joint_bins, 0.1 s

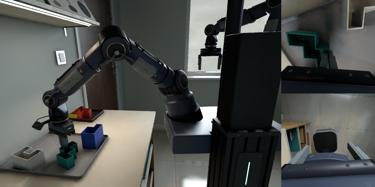R joints -28 14 5 102 -18 76 39, 367 -84 299, 0 0 -100, 0 -100 0, 110. L joints -41 -44 -126 81 -39 53 67, -80 676 36, 0 0 -100, 53 85 0, 2. Torso joints 524. Base. Camera -675 339 431, 96 2 -27, 1 -100 -3

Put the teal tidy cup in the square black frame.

128 128 128 128 128 128 128 255 130 131 130 128 130 131 127 1 128 128 128 128
